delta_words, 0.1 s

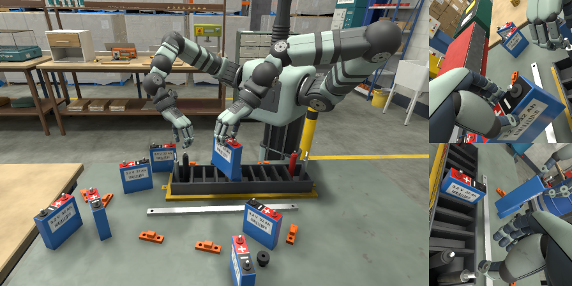R -98 380 719, 0 100 1, 82 0 -57, 33, tips 13 17 104, 17 62 106, 3 62 105, -11 63 102. L 40 322 628, -5 100 6, 85 1 53, 24, tips 12 -21 104, 15 -58 105, 2 -58 105, -11 -57 102. Base. Camera 572, 1 47 88, 100 -2 0

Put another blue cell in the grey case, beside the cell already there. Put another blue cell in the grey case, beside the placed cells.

R left 59 down 14 near 3 cw 12 close 1t500500500i500500500m500500500r500500500 L left 3 up 2 away 50 tipaway 1 cw 16 close 15t503464483i501524491m501511496r501505499 B500500500
